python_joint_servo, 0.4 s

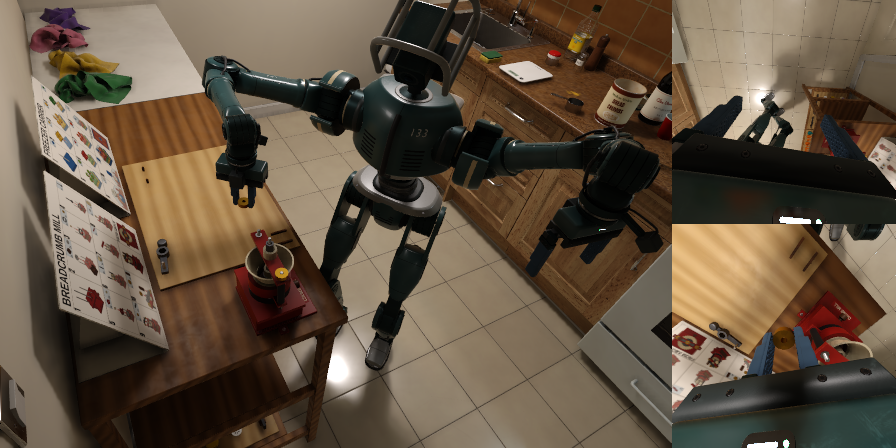R joints 113 53 -100 104 -75 96 -147, 443 -250 230, -1 -1 -100, -29 96 -1, 28. L joints 150 49 -130 65 -62 114 -125, 438 432 433, 0 1 -100, 72 -69 0, 110. Torso joints 406. Base. Camera 1095 266 989, -66 -27 -71, -47 88 10
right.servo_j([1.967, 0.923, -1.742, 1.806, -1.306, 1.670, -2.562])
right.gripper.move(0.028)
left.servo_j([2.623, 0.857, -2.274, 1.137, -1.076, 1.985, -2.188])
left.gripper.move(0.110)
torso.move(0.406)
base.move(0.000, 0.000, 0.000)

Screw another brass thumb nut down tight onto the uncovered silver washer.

right.servo_j([1.925, 0.660, -1.692, 1.589, -1.295, 1.662, -2.754])
right.gripper.move(0.000)
left.servo_j([2.624, 0.857, -2.273, 1.137, -1.075, 1.986, -2.187])
